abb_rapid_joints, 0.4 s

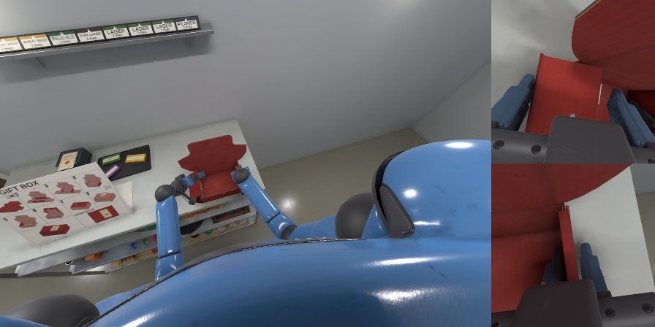R joints -18 0 92 -18 -63 19, 540 -126 27, 55 -10 -83, 1 -99 13, 21. L joints -2 -3 102 26 -62 6, 541 118 85, 57 -40 -72, 0 -87 49, 94. Torso joints 814. Base. Head -17 58. Camera 92 -21 846, 51 -16 -85, -29 -96 0
T_ROB_R: MoveAbsJ [-18.4,0.2,92.0,-17.8,-62.7,19.4], vmax, fine, tool0;
T_ROB_R: g_MoveTo 21.4;
T_ROB_L: MoveAbsJ [-1.5,-3.3,101.8,25.6,-61.9,6.4], vmax, fine, tool0;
T_ROB_L: g_MoveTo 94.0;
Set_torso [814.1];
Set_base [0.0,0.0,0.0];
Set_head [-17.1,57.8];

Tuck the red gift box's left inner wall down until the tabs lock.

T_ROB_R: MoveAbsJ [-19.1,-0.1,89.7,-20.2,-59.5,22.3], vmax, fine, tool0;
T_ROB_L: MoveAbsJ [-8.0,-2.3,103.9,17.1,-63.4,13.9], vmax, fine, tool0;
Set_torso [813.1];
